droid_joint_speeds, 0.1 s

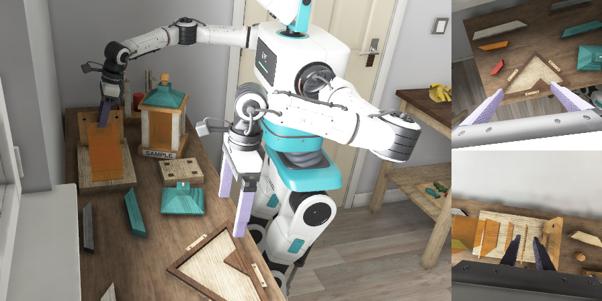R joints 91 17 -95 60 -96 74 38, 651 -118 135, 25 3 -97, 11 -99 0, 34. L joints 49 98 -37 108 98 -97 15, 344 499 235, 6 0 -100, 2 -100 0, 128. Torso joints 379. Base. Camera 553 1229 816, -21 -84 -49, -98 20 8

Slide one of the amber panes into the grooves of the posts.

[0.00, 0.00, 0.00, 0.00, 0.00, 0.00, 0.00, 0.73, 0.00, 0.00, 0.00, 0.00, 0.00, 0.00, 0.00, 0.00, 0.000, 0.000, 0.000, 0.00]
